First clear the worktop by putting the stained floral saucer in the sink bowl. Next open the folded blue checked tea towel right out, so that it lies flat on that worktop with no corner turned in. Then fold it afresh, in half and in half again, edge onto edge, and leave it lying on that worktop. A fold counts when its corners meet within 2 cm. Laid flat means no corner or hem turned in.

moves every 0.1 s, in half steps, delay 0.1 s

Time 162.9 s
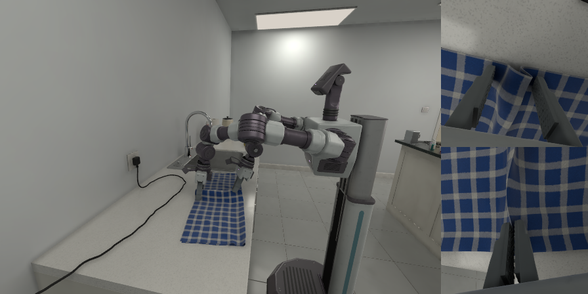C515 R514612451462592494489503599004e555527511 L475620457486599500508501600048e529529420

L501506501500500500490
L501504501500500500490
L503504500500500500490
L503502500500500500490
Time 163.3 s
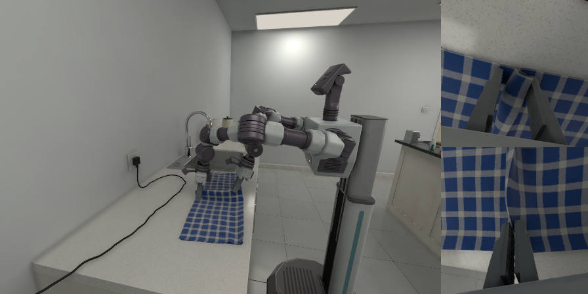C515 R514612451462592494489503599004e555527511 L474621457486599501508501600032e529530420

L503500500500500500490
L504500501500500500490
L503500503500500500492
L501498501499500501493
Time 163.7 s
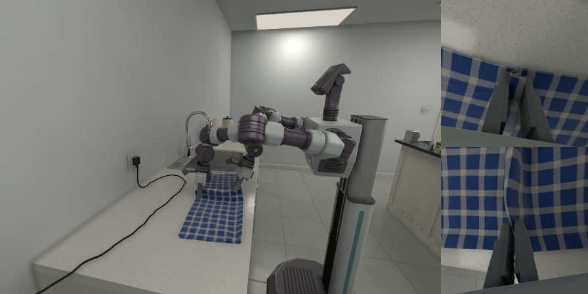C515 R514612451462592494489503599004e555527511 L475621457487599501508500600014e529530420

L503498500499500501494
L503498500500500500494
hold
hold
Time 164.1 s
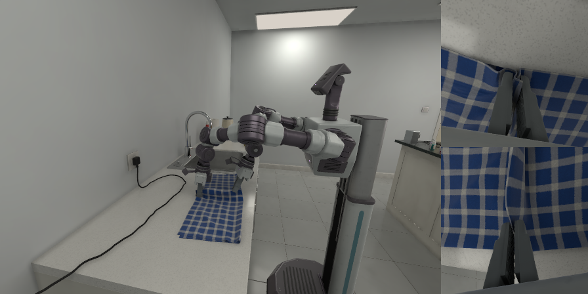C515 R514612451462592493489503599004e555527511 L474621457486599500508501600007e529530420

hold
R503478497497498503500 L504478496502500504500
R504454490493498505500 L505454491505500507500
R505424483490498507500 L505422483506500511500
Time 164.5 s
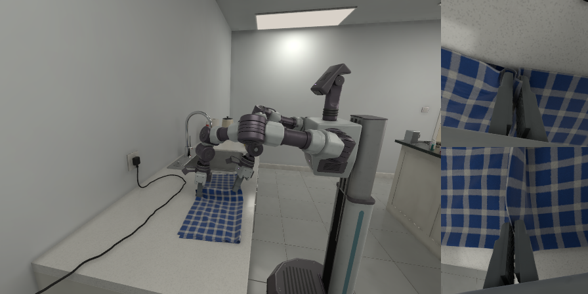C515 R514610451462592492488504599004e555526511 L474619456485599501508500600007e529530419

R506408476488498508500 L506404479506500511500
R506398473486496509500 L506394476508500512500e528442452
R506394473486496509500 L508392477509500511500
R505392474485498511500e529430510 L506392476508500512500
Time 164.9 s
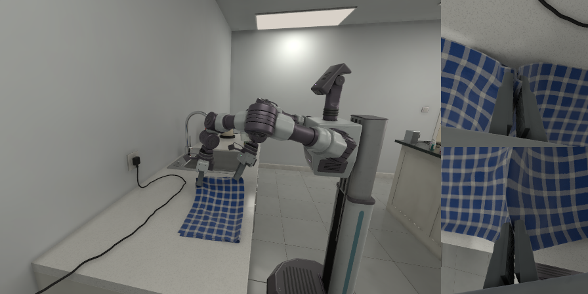C515 R515592446457589484486511598004e557518514 L475601452477597506509496600006e534520409

R505394474485498511500e533430509 L506392476508500512500
R506394473486496509500 L506392476508500512500
R506392473486496509495 L506390476508500512500
R505394474486498509500 L505392477508500512500e541452470
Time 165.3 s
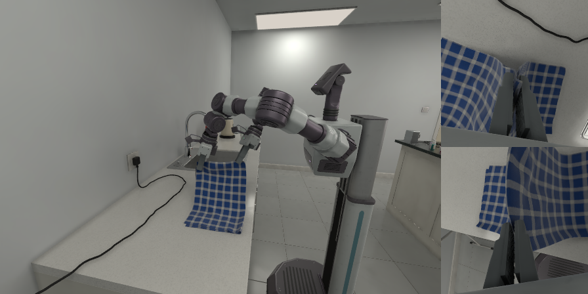C515 R515574441452584476484518597004e563504516 L476582447470595511509491599006e542510399

R506396476485498511500 L506394476508500512500e544448475
R506396476485496511500 L506392476508500512500e544454478
R506398476486496509500 L508396477508500512500e537464480
R505414480489498506500 L503412481506500511500e528474488
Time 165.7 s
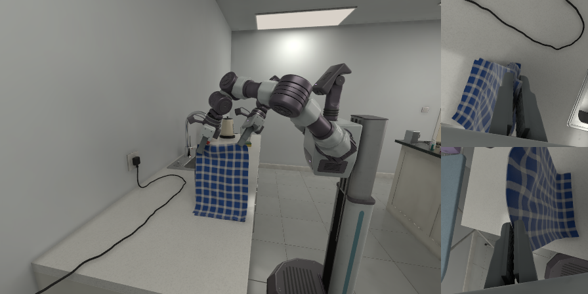C515 R516551435447578466480528594003e569496517 L476559441461590517511486598006e551500393

R504436484490498505500 L504434487505500507500
R502466491493498505500 L503466494
R500486500 L503486500501500501500
hold
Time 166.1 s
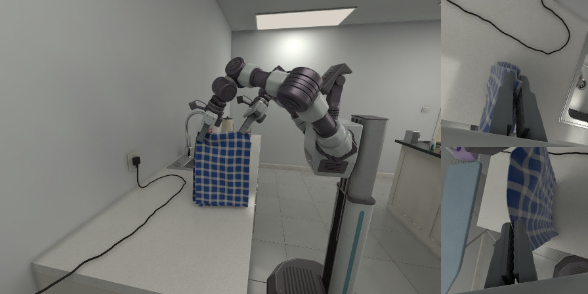C515 R516540432445574461478532592003e572491517 L477547439457588520511484598006e556496391

hold
hold
hold
hold
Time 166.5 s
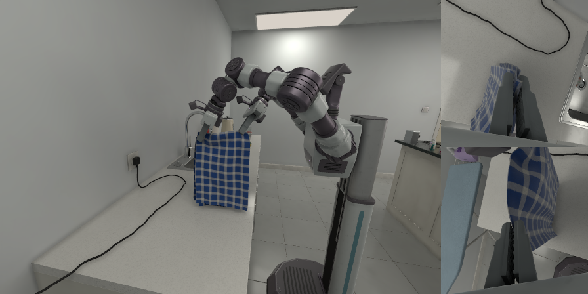C515 R516540432445574461478532592003e572491518 L477548439457588520511483598006e556496390

R506498503
hold
hold
hold
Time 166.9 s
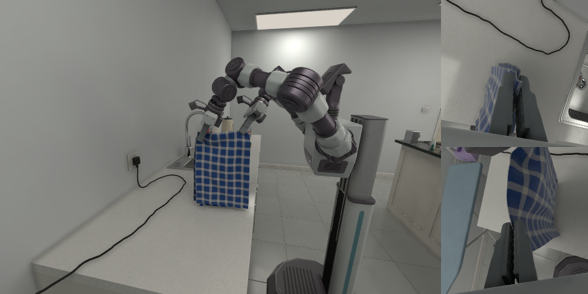C515 R516540432445574461478532592003e572491518 L477548439457588520511483598006e556496390

hold
L503496503
hold
hold
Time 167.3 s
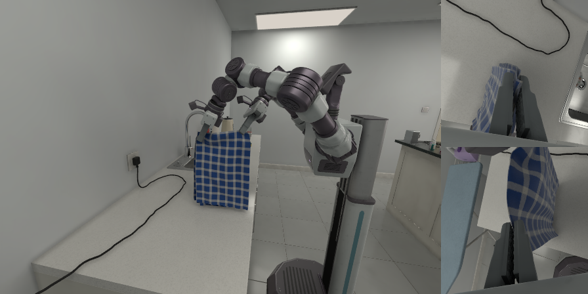C515 R516540432445574461478532592003e572491518 L477547439457588520511483598006e556496390

hold
hold
hold
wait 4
R506510517501500499500 L505510515
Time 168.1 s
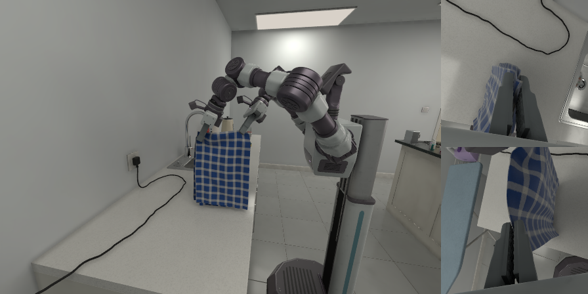C515 R516540432445574461478532592003e572491518 L477547439457588520511483598006e556496390

R507524534503500497500 L507524534499500499500
R508542556503500494500 L508544556500500497500
R509556573505500491500 L506556571498500496500
R510570580507500490500 L509566576500500494500
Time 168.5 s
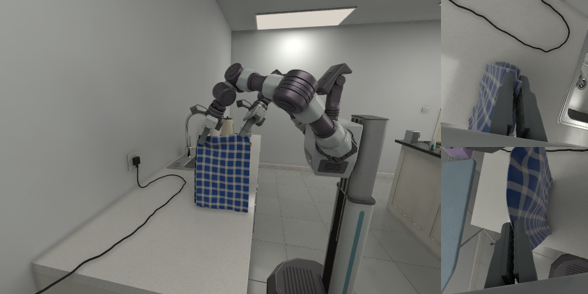C515 R517546439447576463479531593003e570493523 L477553446458589520511483598006e553497392

R512578582508500491500 L510572577500500494500
R515582581508500491500 L513578574501500496500
R515584581508500491500 L512578576501502496500e461528548
R513586583508500488500 L513578577500502494500
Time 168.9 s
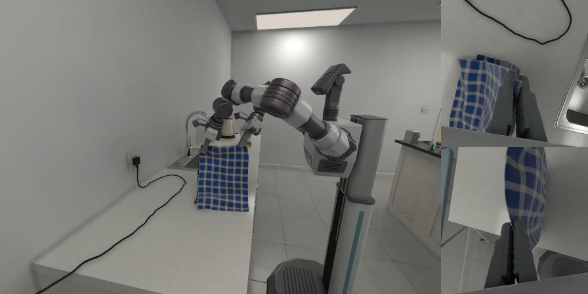C515 R519562455452581467481527594003e565499536 L478569461462590519510483598006e546502400

R513584583507500490500 L512578579500500494500
R513584583507502490500 L512580579500500494500
R513584583508500491500e493544558 L512580576501500496500
R513584583509500490500 L513576574501500496500
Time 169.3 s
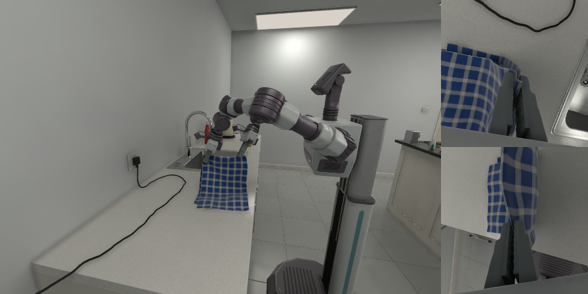C515 R521577469457585470483525595003e561509549 L480583474465592519510483598006e539508411

R513582583508500488500 L513572572500500494500
R515582584509500487500 L510568572498502493500
R515580587511500485500 L509566570498502493500
R515578587511500485500 L510562566498500493500
